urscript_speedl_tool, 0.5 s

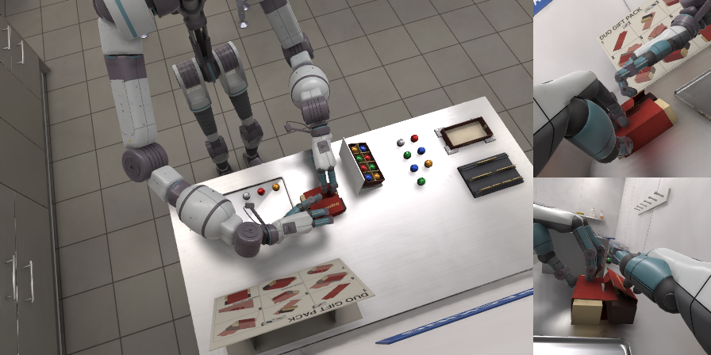R 79 1192 381, 45 79 42, 88 -48 -5, 0, tips 83 117 98, 33 100 130, 7 107 137. L 128 1171 485, 12 88 -46, -20 48 85, 19, tips 21 -39 153, 29 -78 155, 5 -80 154. Camera 1218, -5 91 40, 100 6 0

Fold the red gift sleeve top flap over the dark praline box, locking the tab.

speedl(in_tool([-0.009, 0.000, 0.000, 0.01, -0.23, -0.15]), a=5) # right
rq_move(255) # right
set_thumb([0.000, 0.000, 0.000]) # right
set_index([0.000, 0.000, 0.000]) # right
set_middle([-0.001, -0.002, 0.001]) # right
speedl(in_tool([0.000, 0.000, 0.000, 0.00, 0.00, 0.00]), a=5) # left
rq_move(220) # left
set_thumb([0.000, 0.000, 0.000]) # left
set_index([0.000, 0.000, 0.000]) # left
set_middle([0.000, 0.000, 0.000]) # left
